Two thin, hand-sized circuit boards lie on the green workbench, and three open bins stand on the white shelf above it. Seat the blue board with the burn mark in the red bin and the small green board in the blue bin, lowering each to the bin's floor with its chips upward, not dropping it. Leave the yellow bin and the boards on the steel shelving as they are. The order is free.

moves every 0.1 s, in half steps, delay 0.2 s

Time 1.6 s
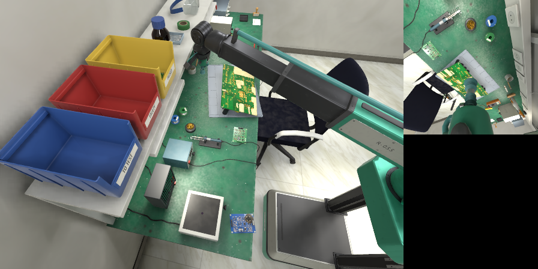C557 R501637428500599513410494544040e521593407

hold
R507504497501500502500
R520512490503500505500
R532518487507498510500
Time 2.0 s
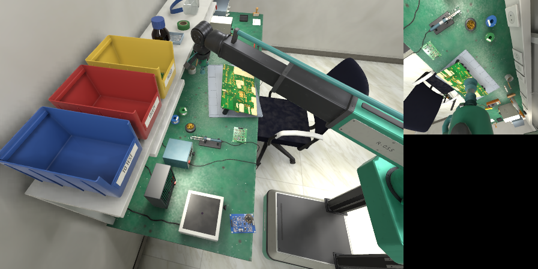C557 R501637428500599513410494544040e522593407

R537522484510498517500
R537522484514496524500
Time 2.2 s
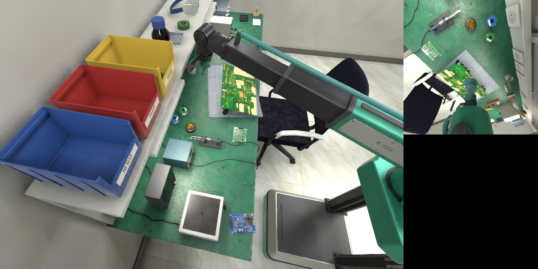C557 R505639426496599516410490543040e527595404

R539522484519496531500
R537520484522496532500
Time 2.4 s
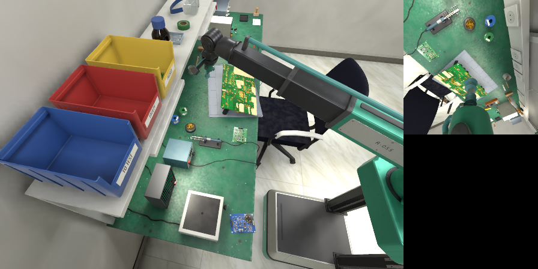C557 R509642425487597520411480541040e535598400

R536522483522494532500
R536524483523494533500
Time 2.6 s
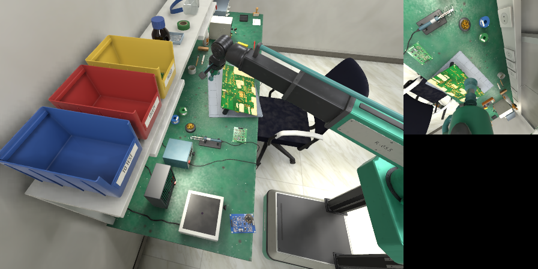C557 R513644423476593528414466538040e544602395

R537522484522496532500
R536522483522496532500
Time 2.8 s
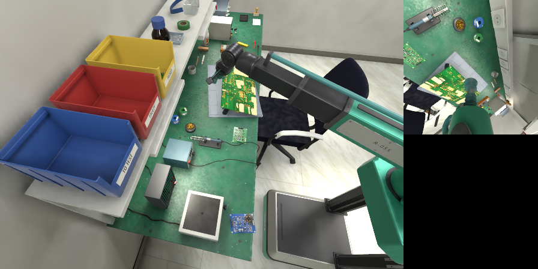C557 R517647421464587535418453532040e554607389

R534522484522494532500
R540528481524494531500
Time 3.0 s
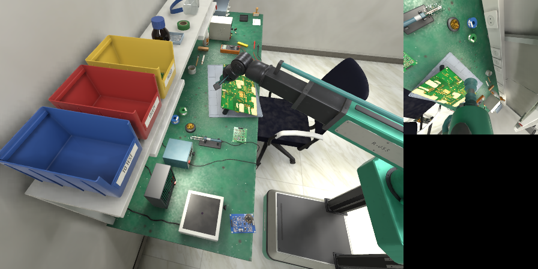C557 R520649419454579541424441527040e563613384

R548532479525496530500
R561542471520496519500
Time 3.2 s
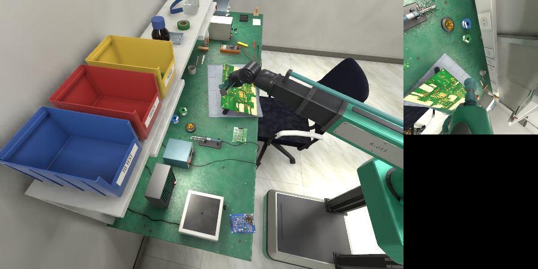C557 R525652417444569546431431520040e571619380

R576552464512496506500
R578562460503496492500
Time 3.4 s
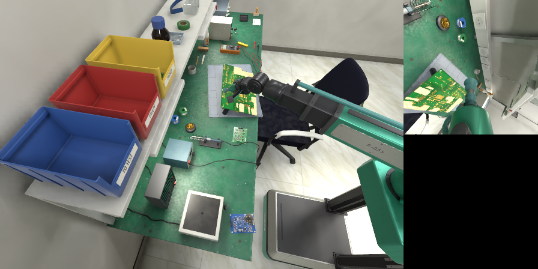C557 R531656414438560550436424513040e580626374

R578572460495496480500
R566570466489496472500
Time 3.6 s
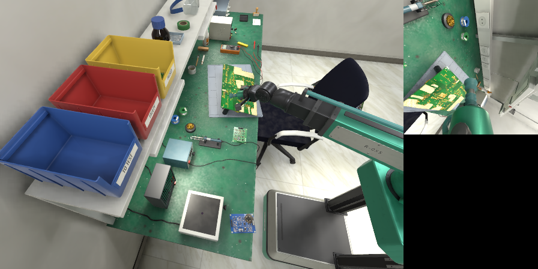C557 R540663410438561550435425511040e589632370

R550566476483496468500
R538562482478496468500
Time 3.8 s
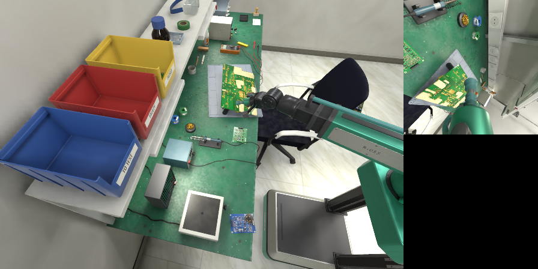C557 R547671406444568547427432512040e593635367

R529562486477496467500
R522564490477496467500
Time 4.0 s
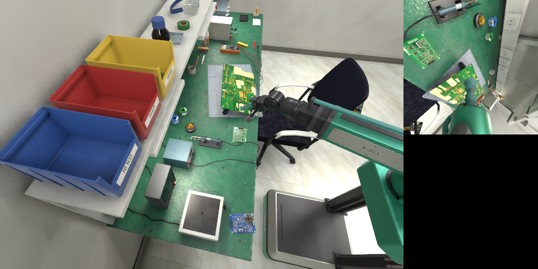C557 R552678404452578541420442516040e594637368

R517568494475496467500
R513572498476496469500
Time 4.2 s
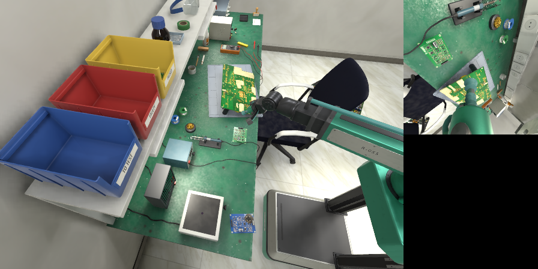C557 R554684403462586533413454519040e591639371

R509574500476496469500
R506576499476494469500
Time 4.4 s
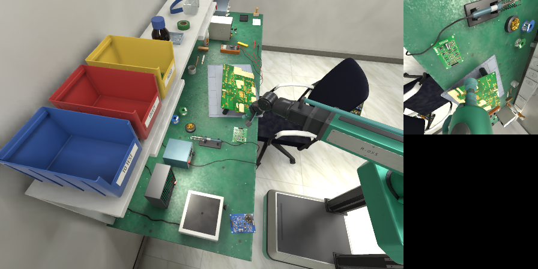C557 R556692403471592525408466521040e588643374

R503578501474494468500
R502576504476496474500
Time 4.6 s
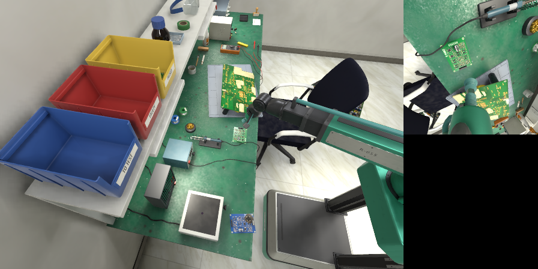C557 R556700402482597516405479521040e584648379

R501578502480496476500
R501572502488496484500
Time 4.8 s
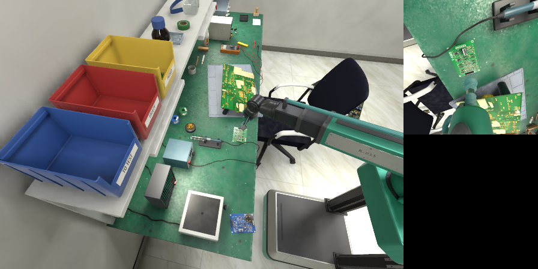C557 R556709403492599507403490521040e579655384

R501562502494498492500
R500550500
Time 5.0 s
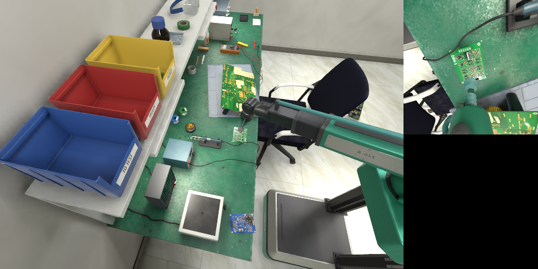C557 R557717403498600501402498520040e575662386

R500536500499500498500
R500522500
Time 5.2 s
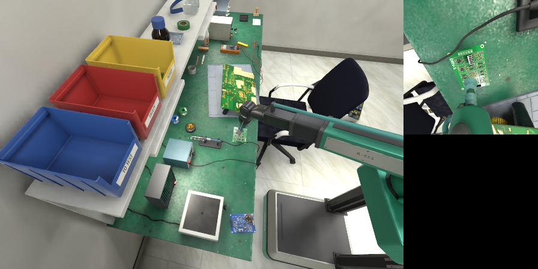C557 R557723403499600500402499520040e575667387

hold
hold
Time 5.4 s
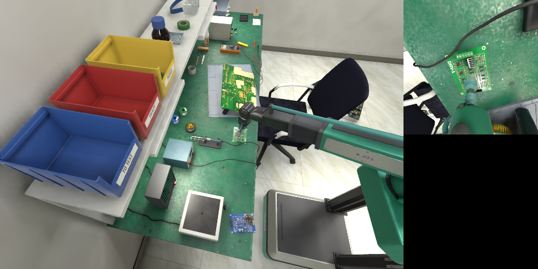C557 R557725403500600500402500520040e574669387

hold
hold
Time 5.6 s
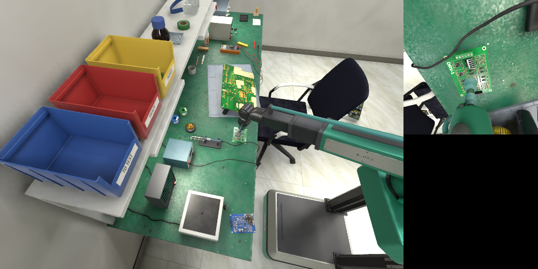C557 R557725403500600500402500520040e574669387

R500500500500500500460
R500504500
R499510498
R497512499
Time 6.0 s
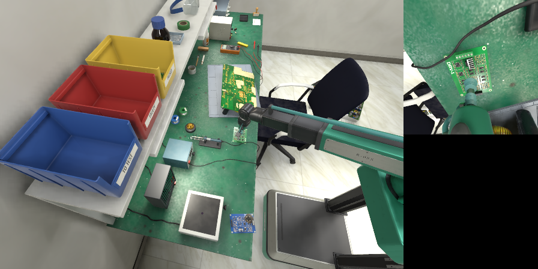C557 R557726403500600500402500520040e574669387

R498512501
R500512500
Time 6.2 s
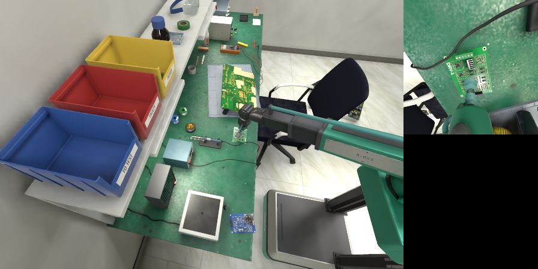C557 R557727403500600500402500520000e574670387

R500512500
R500512500
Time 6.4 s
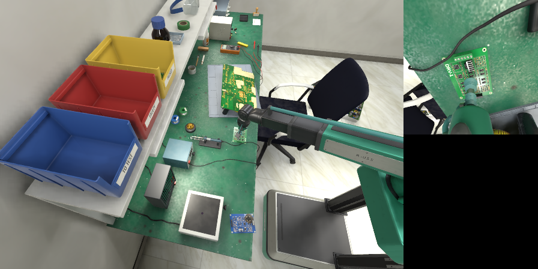C557 R556728403500600500402500520000e574672387

R500512500
R500510500
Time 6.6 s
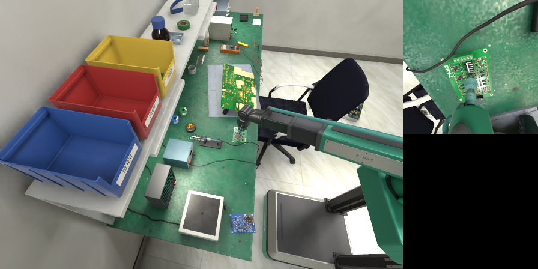C557 R556729403500600500402500520000e574673387

R500510500
R500512500
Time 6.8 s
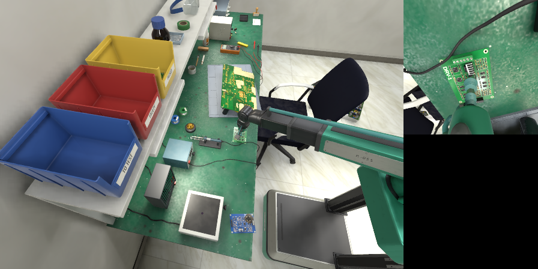C557 R556731403500600500402500520000e574674387

R500500500
hold
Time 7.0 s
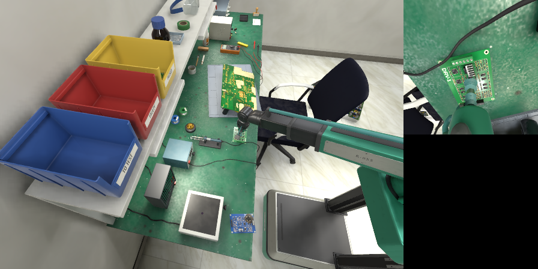C557 R556731403500600500402500520000e574674387

hold
hold
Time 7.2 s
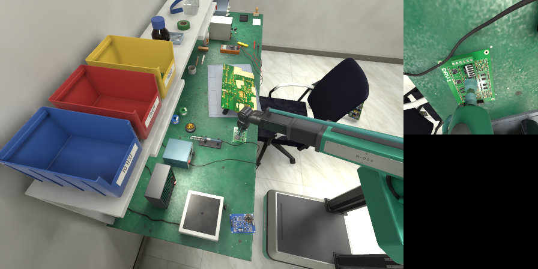C557 R556731403500600500402500520000e574674387

hold
hold
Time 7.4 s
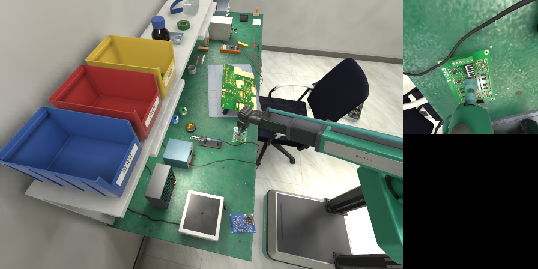C557 R556731403500600500402500520000e574674387

R497496508
R497490517
R497488526
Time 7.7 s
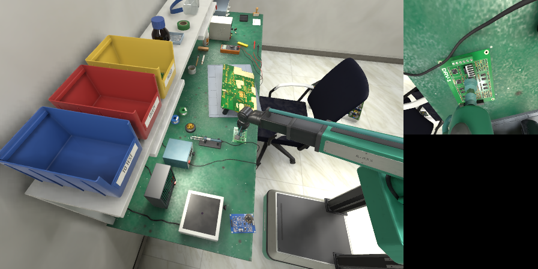C557 R556731403500600500402500520000e574674388

R495484531
R495472527
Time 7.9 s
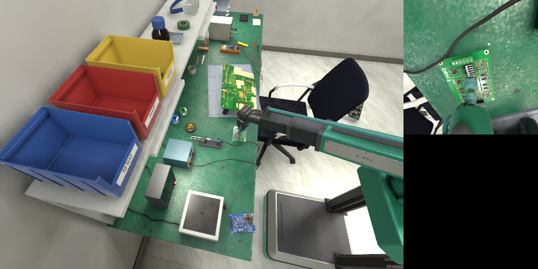C557 R556730405500600500402500520000e573673390

R496456520
R498434510501500502500
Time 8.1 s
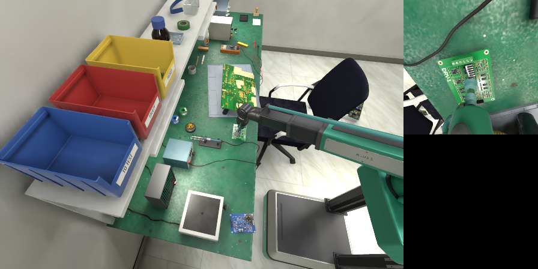C557 R555728409500600500402500520000e573671393

R498422501502500504500
R495408489507504510500
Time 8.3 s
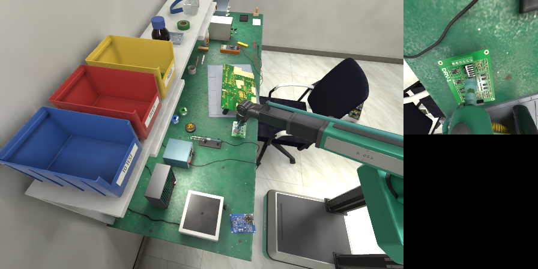C557 R555722411500600500402500520000e573665394

R490402480515506517500
R483404470520508524500
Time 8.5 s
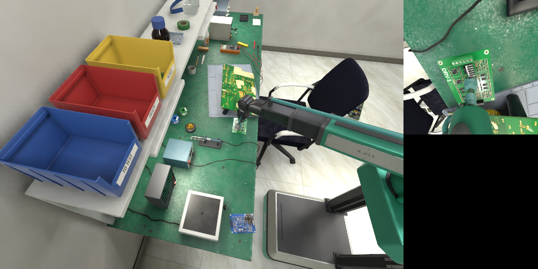C557 R555714410498600501402498520000e574657392

R478414464520512528500
R476422460517516530500
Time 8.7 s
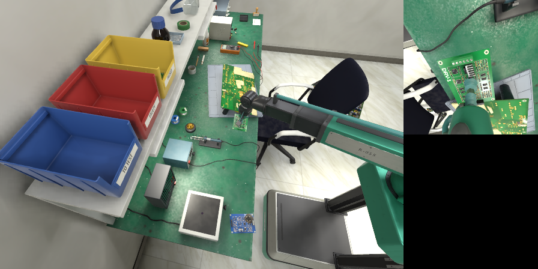C557 R554703408491599508403490522000e577648386

R476430458515516531500
R471432454513516532500
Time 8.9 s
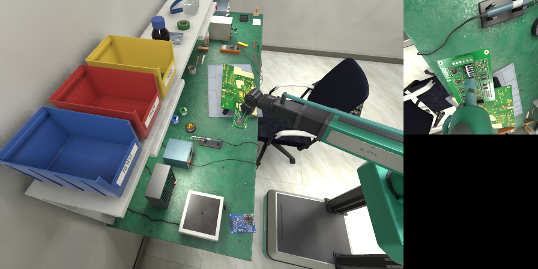C557 R551694404481597516406478526000e580642378

R470434452512516534500
R471438449508516534500
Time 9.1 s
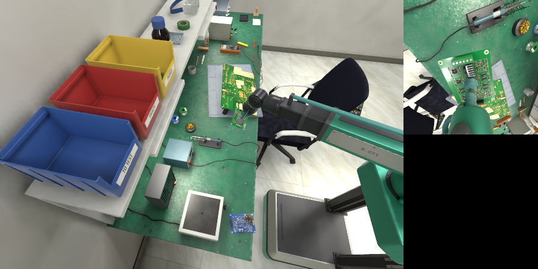C557 R548686399472593522411466530000e582637371

R471442449506514535500
R470442448504514536500
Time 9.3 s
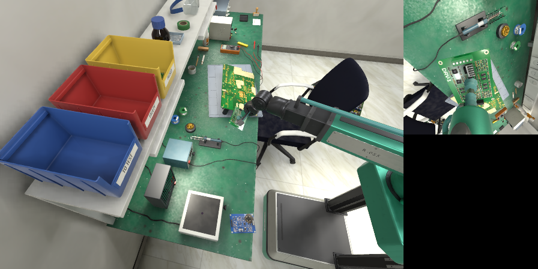C557 R545679394462588528418454534000e584633364

R470442446501512535500
R466436443497512535500
